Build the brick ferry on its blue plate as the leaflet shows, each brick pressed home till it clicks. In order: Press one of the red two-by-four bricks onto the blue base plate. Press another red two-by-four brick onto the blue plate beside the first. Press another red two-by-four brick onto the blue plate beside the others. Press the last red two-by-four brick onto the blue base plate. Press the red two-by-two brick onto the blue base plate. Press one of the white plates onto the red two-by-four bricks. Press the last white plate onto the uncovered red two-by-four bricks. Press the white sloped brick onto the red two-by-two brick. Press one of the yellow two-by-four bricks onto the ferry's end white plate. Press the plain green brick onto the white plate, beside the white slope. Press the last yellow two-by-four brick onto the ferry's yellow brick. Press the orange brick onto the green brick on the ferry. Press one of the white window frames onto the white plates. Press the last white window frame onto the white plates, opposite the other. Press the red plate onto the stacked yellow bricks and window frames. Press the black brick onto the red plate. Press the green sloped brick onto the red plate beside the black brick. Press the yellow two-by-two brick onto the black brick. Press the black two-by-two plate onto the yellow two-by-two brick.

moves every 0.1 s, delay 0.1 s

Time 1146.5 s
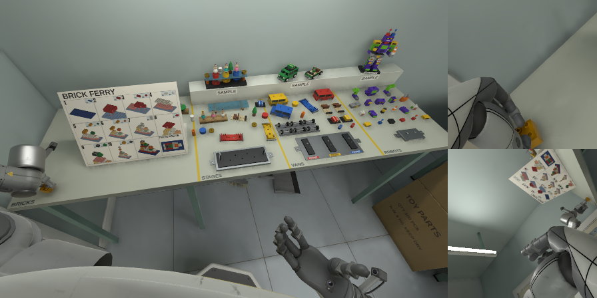C553 R540591267474405518425531558104t509490633i525612635m507613635r489613631e570620156 L331666332500600500600500497005t517464622i518433624m507452570r489454562e353542283

L502458510
L504457519
L506461528500499500500
L508467535
L510473540
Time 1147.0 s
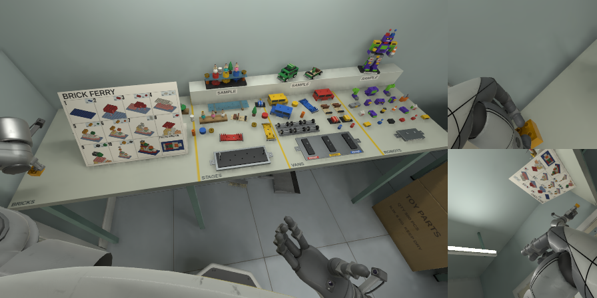C553 R540591267475405517425531559104t509490633i525612635m507613635r489613631e570620156 L333644342500600500600500498005t517464622i518433624m507452568r489454561e353531279

L511478542
L511483540
L510488536500499500500e509507525
L508493524e508504520
L504496510
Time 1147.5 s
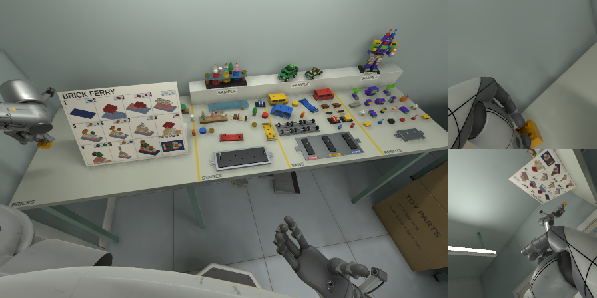C553 R540591267474405518425531558104t509490633i525612635m507613635r489613631e570620156 L338635361501600499600499499005t517464622i518433624m507452568r489454561e356534288

L501498501
hold
hold
B502503500
B510511500
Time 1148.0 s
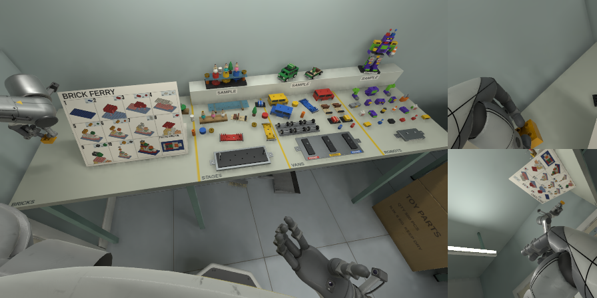C553 R540591267474405517425531558104t509490633i525612635m507613635r489613631e569620156 L339634364500600499600500499005t517464622i518433624m507452568r489454561e357534290

B519523499
L498503502500500500500 B528533499
L497505504t500494498i501507497m500499499 B533540499
Lt500494498 B536542499
Lt500494498 B534541499
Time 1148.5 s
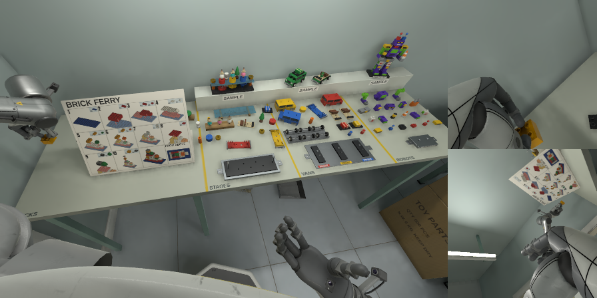C553 R540591267474405518425531558104t509490633i525612635m507613635r489613631e568620158 L338635364500600500600500499005t517464622i518433624m507451568r489454561e355534292

Lt500494498 B530535500
Lt500494498 B522526500
Lt500494498 B513515499
Lt499494498
Lt499494498
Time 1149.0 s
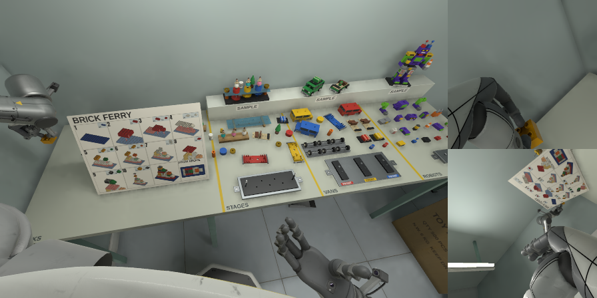C553 R541591266474405518425531558104t509490633i525612635m507613635r489613631e571619154 L340635363500600500600500499006t517464622i518433624m507451567r489454561e358533288

Lt499494498
Lt499494498
Lt499494498
Lt499494498
Lt499494498
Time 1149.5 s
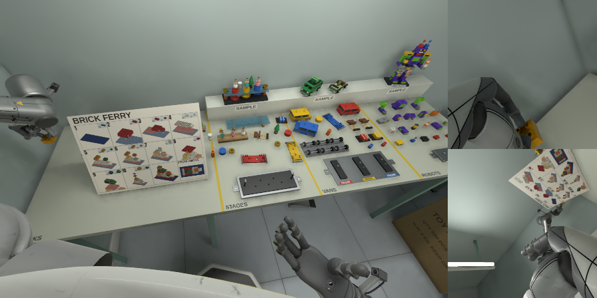C553 R540591267474405518425531558104t509490633i525612635m507613635r489613631e570620156 L339635364500600500600500499006t517464622i518433624m507451567r489454561e357534290

Lt499494498
Lt499494498
Lt499494498
L502499506t499494498
L506497520t499494498
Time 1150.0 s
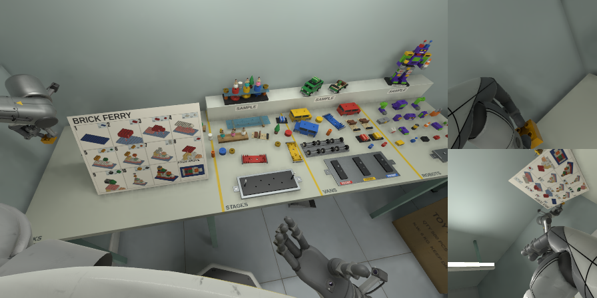C553 R540591267474405517425531558104t509490633i525612635m507613635r489613631e570620156 L339634364500600500600500499006t517464622i518433624m507451567r489454561e357534290

L511495534500499500500t499494498
L513496542t499494498
L514498546t499494498
L515501547500499501500t499494498e527517540
L515504545t499494498
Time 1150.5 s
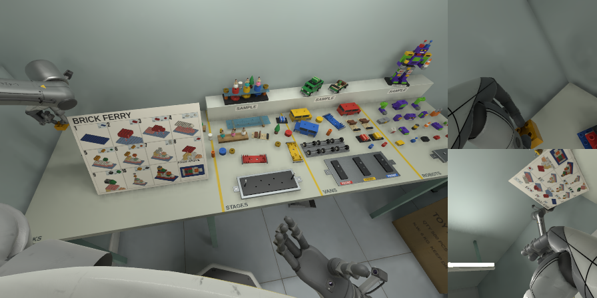C553 R540591267474405518425531558104t509490633i525612635m507613635r489613631e570620155 L344634385501600499600499501006t517464622i518433624m507451567r489454561e367542308

L515506542500499500500t499494498
L512511533t499494498
L508514521501499501500t499494498
L504513510t499494498
L502506503t499494498
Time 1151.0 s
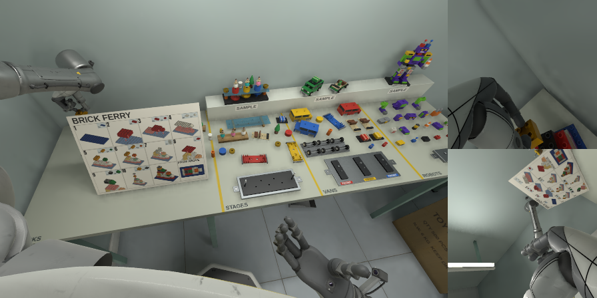C553 R540591266474405518425531558104t509490633i525612635m507613635r489613631e569620155 L350640403501600498600499503006t517464622i518433624m507451567r489454561e380553322

L501500499t499494498
Lt499494498
Lt499494498
L502499500501503500500t499494498
L504500501501509501500t499494498
